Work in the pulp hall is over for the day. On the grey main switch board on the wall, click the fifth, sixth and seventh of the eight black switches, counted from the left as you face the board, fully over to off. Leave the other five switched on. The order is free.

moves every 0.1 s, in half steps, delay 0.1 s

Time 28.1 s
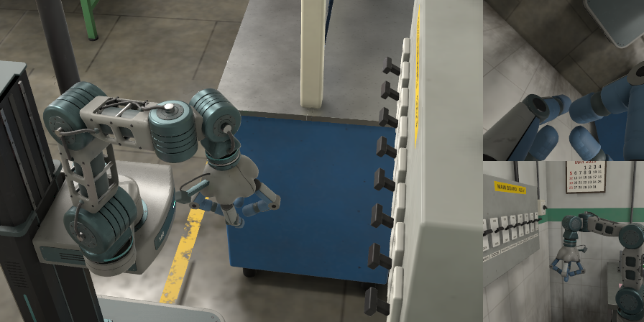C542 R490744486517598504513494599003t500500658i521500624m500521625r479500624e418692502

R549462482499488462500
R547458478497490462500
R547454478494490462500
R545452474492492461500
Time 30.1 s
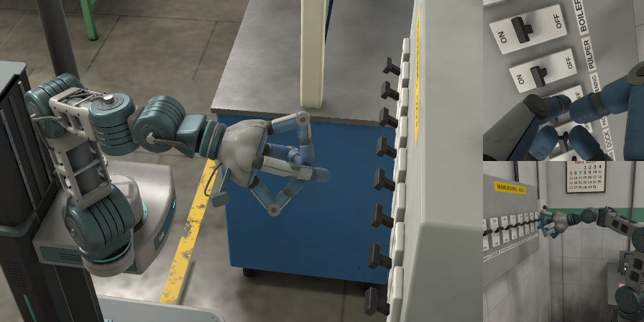C542 R521685454595518474513552584002t500500658i521500624m500521625r479500624e407693513

R493440469469512478500
R496454478477510484500
hold
hold
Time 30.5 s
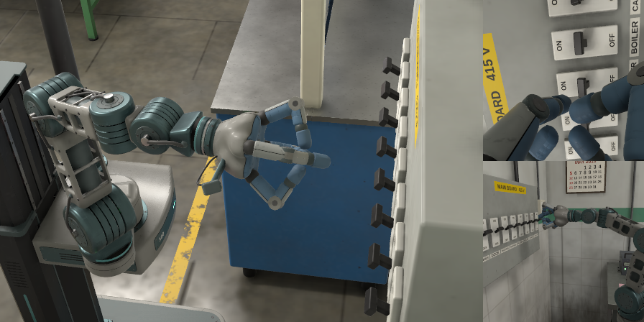C542 R520674449594501466526565572002t500500658i521500624m500521625r479500624e407693514

R499500501
hold
R521502500
R552506499
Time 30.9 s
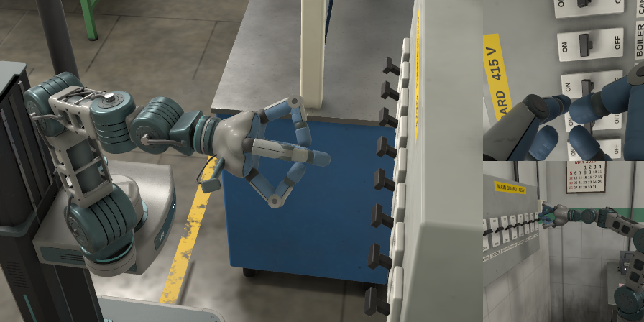C542 R520674449594500465526564572002t500500658i521500624m500521625r479500624e408693514

R574508499
R578508500
R566506498
R554506494
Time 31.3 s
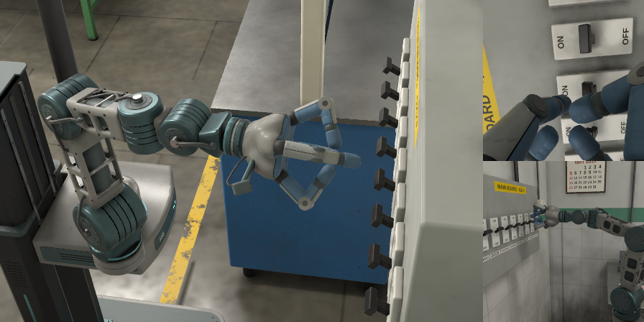C542 R535675448594501466526564572002t500500658i521500624m500521625r479500624e418692509

R535512494
R517522496
R506530500
R497536500
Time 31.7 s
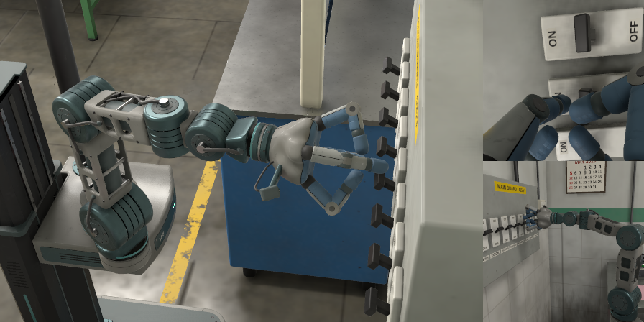C542 R542678447594501466526564572002t500500658i521500624m500521625r479500624e422692508

R493536502
R490544499501500501500t500503498
R491552495t500506497
R491554495
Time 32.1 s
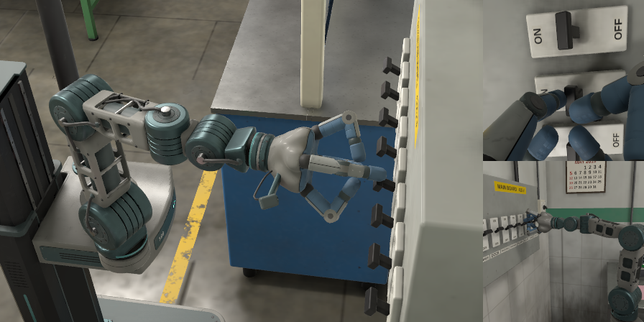C542 R540685448594499466527564572007t500495660i521500624m500521625r479500624e419692509

R493516493t500506497
R488470486
R490444467
R492434452t500500501
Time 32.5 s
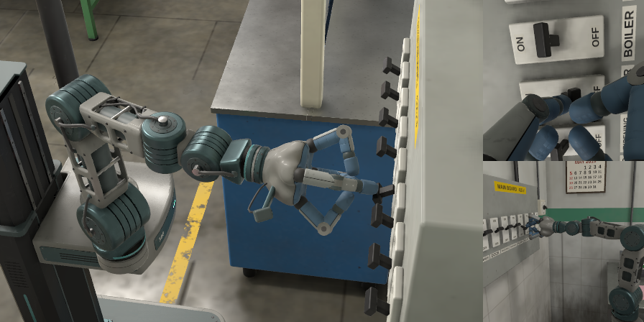C542 R538685445594500466526564572000t500502656i521500624m500521625r479500624e419692508

R497448438t500498501
R503472425t500498501
R507498436
R505520459
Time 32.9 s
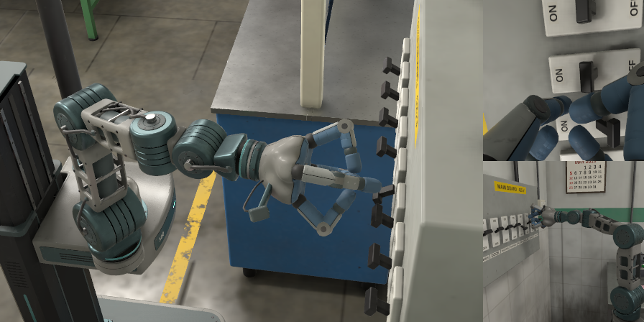C542 R538676434594501466526564572001t500501657i521500624m500521625r479500624e424692501

R501530484
R496536496
R492538500
R490546499
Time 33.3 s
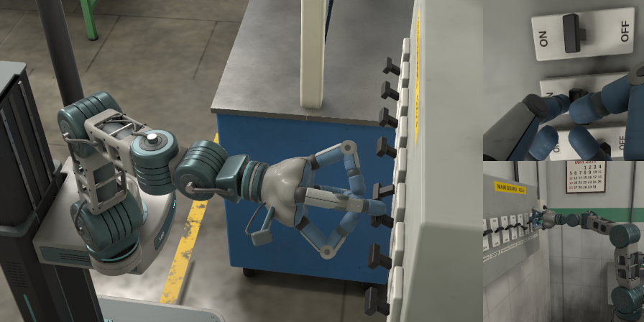C542 R537681429594499466527564572005t500496659i521500624m500521625r479500624e424692498

R493550496t500505498
R494544497t500505498e486500498
R491510498
R487472488
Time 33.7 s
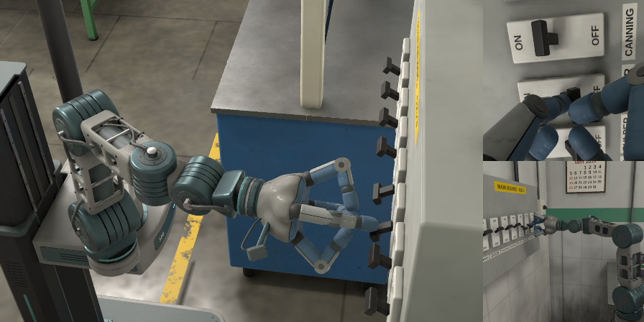C542 R536688429594500466527564572003t500499658i521500624m500521625r479500624e422692498

R491444468
R492434452t500499500
R497448435
R506472425
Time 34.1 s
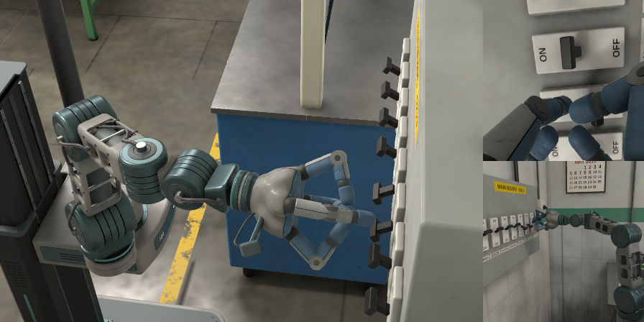C542 R533678421594501466526564572001t500501657i521500624m500521625r479500624e426694490

R508498437
R504520460
R496530483
R496534496
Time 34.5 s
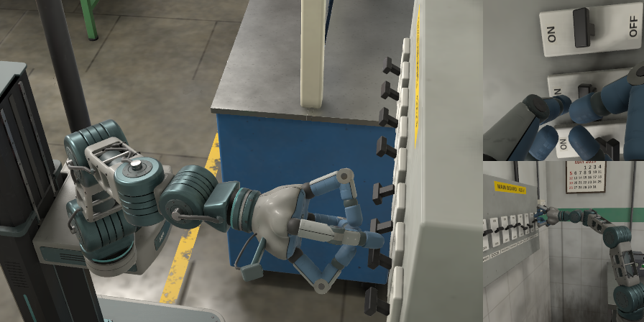C542 R534679410594501466526564572002t500500657i521500624m500521625r479500624e429697482

R494536500
R493546499t500503499
R494552495
R496544496t500506497
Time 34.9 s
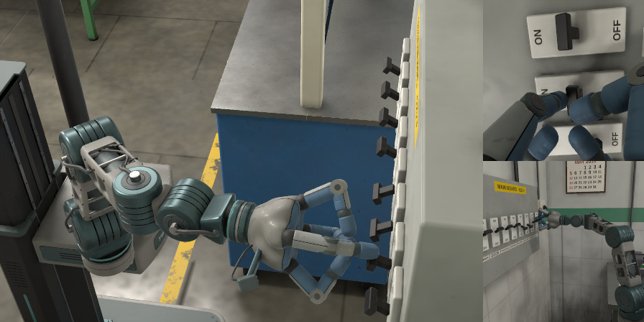C542 R532683411594499466527565571006t500495660i521500624m500521625r479500624e427696484

R496520502
R496510504
hold
Rt500504498
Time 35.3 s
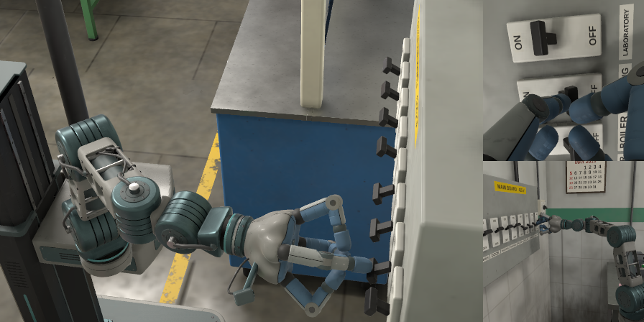C542 R531689410594499466527564572003t500498658i521500624m500521625r479500624e425696485

hold
R490502502
R472498504
R447498508t500504498
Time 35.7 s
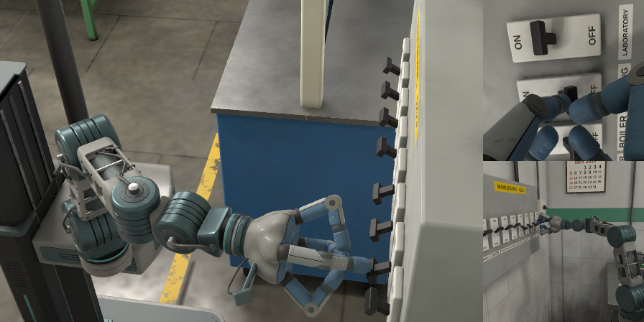C542 R530689411594500466526564572001t500501657i521500624m500521625r479500624e424695486

R424504515t500499500
R415512517t500498501
R415512517
R437506513
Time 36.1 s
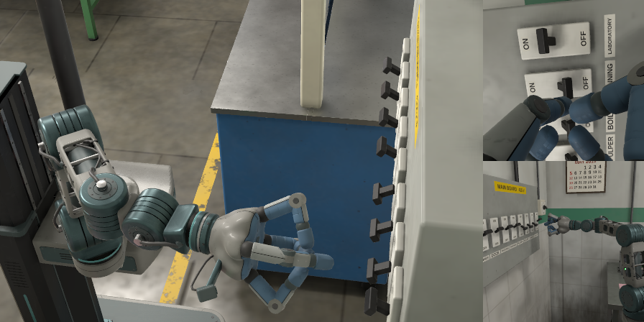C542 R514690414594500465527564572001t500501657i521500624m500521625r479500624e413693493

R471502506
hold
hold
hold
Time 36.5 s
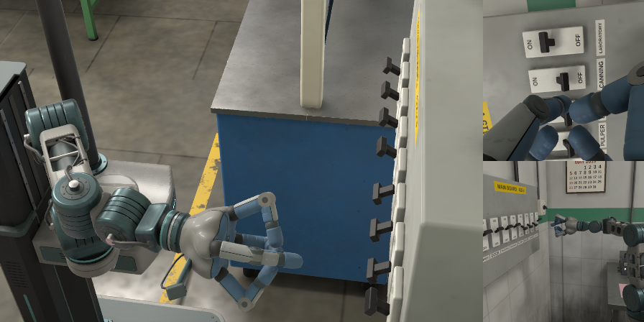C542 R508691415594500466526564572001t500500657i521500624m500521625r479500624e410693494

Rt500494502i503500505m500503505r497500505
Rt500471509i518500523m500518523r482500523
Rt500439509i546500534m500546534r454500534
Rt500422500i563500528m500563528r437500528
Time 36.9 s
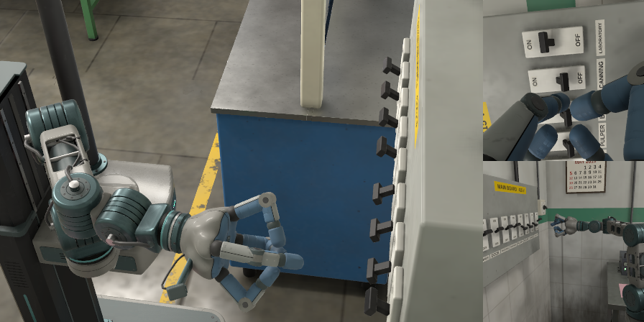C542 R508691415594500466526564572026t500484664i529500638m500529638r471500638e410693494

Rt500434491i556500512m500556512r444500512
Rt500462490
Ri516500497m500516497r484500497
hold
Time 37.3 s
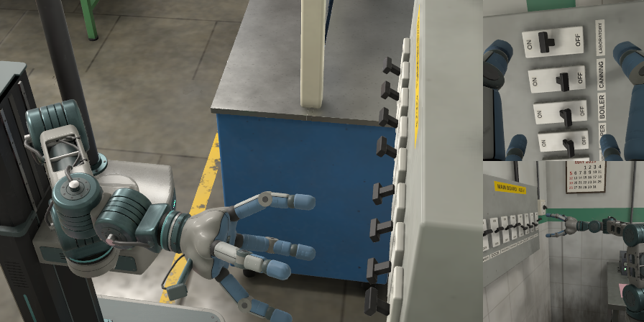C542 R508691415594500466526564572160t500409658i589500658m500589658r411500658e410693494

hold
hold
Ri501500500r499500500
hold
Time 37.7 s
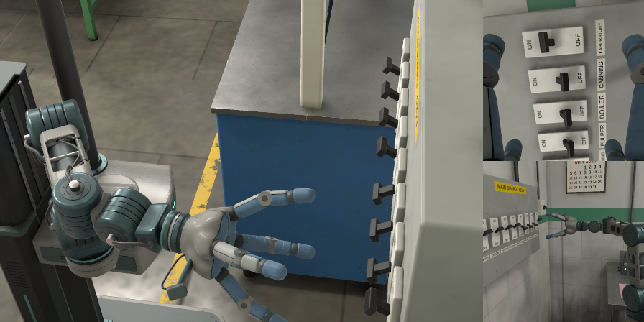C542 R508691415594500466526564572160t500407658i593500657m500593657r407500657e410693494

hold
hold
hold
hold
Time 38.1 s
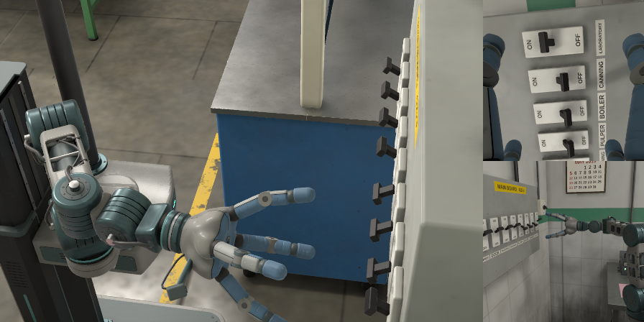C542 R508691415594500466526564572160t500407658i594500657m500593657r406500657e410693494

done
